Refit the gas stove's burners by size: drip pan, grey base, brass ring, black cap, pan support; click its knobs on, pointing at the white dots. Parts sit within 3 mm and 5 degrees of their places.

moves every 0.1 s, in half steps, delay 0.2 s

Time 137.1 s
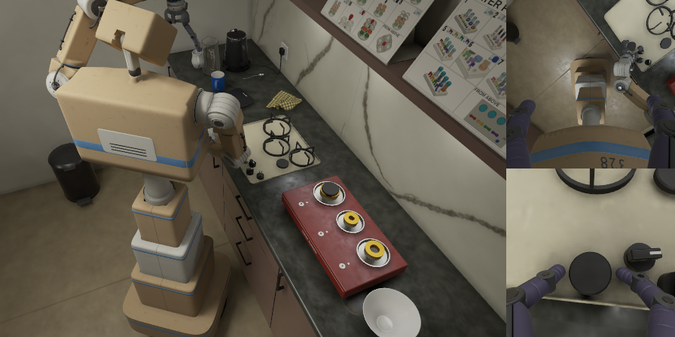C546 R495830588550582527546500411056t500464646i500536646e489759519 L434685591500600500597500476126t500575646i500426647e377630553

Ri500495500
Rt500505500
Rt500502500
Rt500507498i500488497
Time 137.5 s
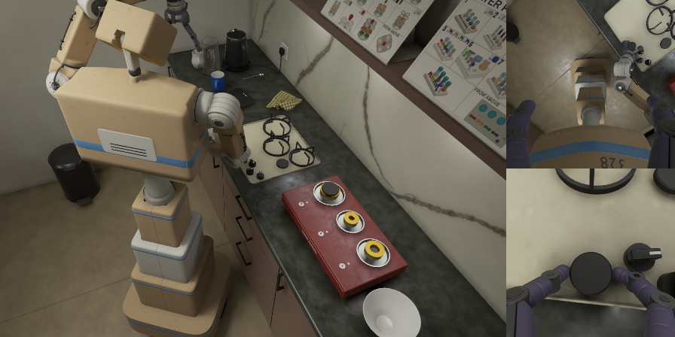C546 R495830588550582527546500411047t500469646i500532647e489759519 L434685591500600500597500476126t500575646i500426647e377630553

Rt500513496i500479494
Rt500515496i500476493
R496496498t500516496
Ri500477494
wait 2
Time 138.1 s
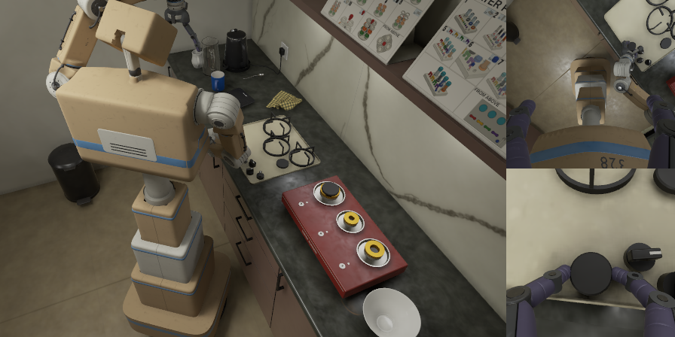C546 R495830588550582527546500411044t500471646i500531646e489759519 L434685591500600500597500476126t500575646i500426647e377630553

R498484499
R501468498e523492511
R512446497501502498500e546484520
R526428493501504498500
R551426487498508499500
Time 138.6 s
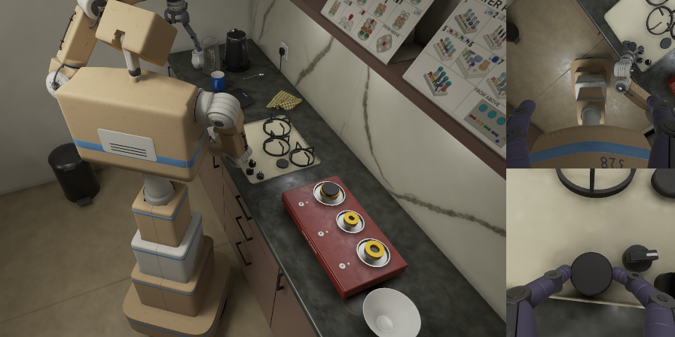C546 R495825588550582527546500411043t500471646i500531646e494757521 L434685591500600500597500476126t500575646i500426647e377630553

R575432483498514499500
R590446479500516500500e579466489
R599458475500518500500e565480467
R601468471498518499500e541494457
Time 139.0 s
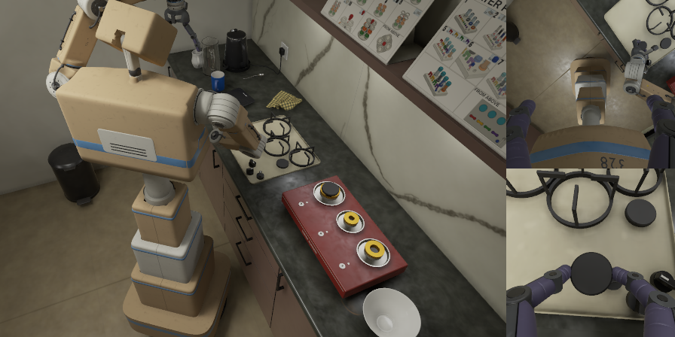C546 R508811586552582523540501408043t500471646i500531646e512749524 L434685592500600500597500476126t500575646i500426647e377630553

R599476470498516499500e523504453
R599480470501514498500
R599480466501514498500
R595480460499512497500
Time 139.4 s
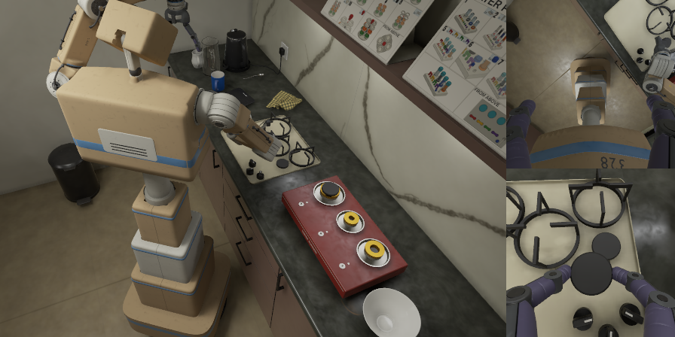C546 R531806580554583516528500404043t500471646i500531646e519749513 L434685591500600500597500476126t500575646i500426647e377630553

R594482457499512497500
R595482451501512498500
R590482443501510498500
R586480437499510497500
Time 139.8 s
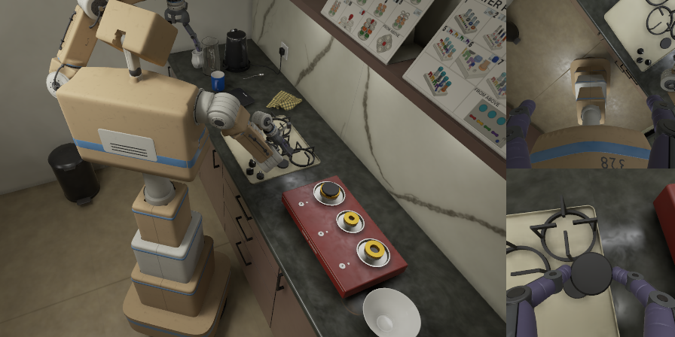C546 R553802571555583511519500402043t500471646i500531646e516753503 L434685591500600500597500476126t500575646i500426647e377630553

R579480434499510497500
R574482425501510498500
R568482420501510498500
R562482414499510497500
